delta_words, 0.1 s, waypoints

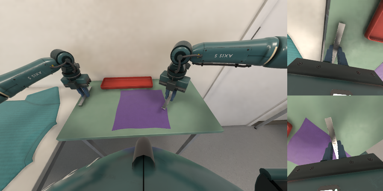R 125 330 320, 1 100 0, 85 -1 -52, 15. L -327 375 386, 1 100 1, 100 -1 3, 15. Base. Head 0 45. Camera 388, 0 70 71, 100 0 0

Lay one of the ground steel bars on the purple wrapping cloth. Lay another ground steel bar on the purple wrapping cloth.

R left 21 cw 9 close 15 L right 0 tipaway 0 close 15 B499500500 E502498
